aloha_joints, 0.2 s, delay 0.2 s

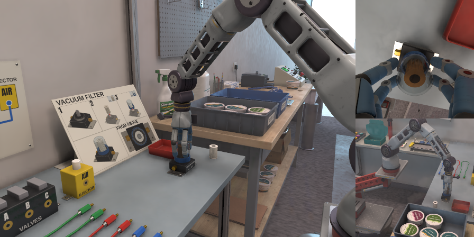R joints 21 40 94 0 46 52, 836 -213 77, 0 0 -100, 30 -95 0, 54, tips 19 -35 146, 18 35 146, -18 35 146, -18 -35 146. Torso joints 432. Camera 387 584 451, 49 -83 -27, -86 -50 -1
[0.360, 0.699, 1.637, -0.004, 0.803, 0.904, 0.43, 0.019, -0.035, 0.146, 0.018, 0.035, 0.146, -0.018, 0.035, 0.146, -0.018, -0.035, 0.146, 0.432]

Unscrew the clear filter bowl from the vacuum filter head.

[0.361, 0.695, 1.644, -0.001, 0.795, 1.802, 0.43, 0.018, -0.034, 0.146, 0.018, 0.035, 0.146, -0.018, 0.035, 0.146, -0.018, -0.035, 0.147, 0.432]
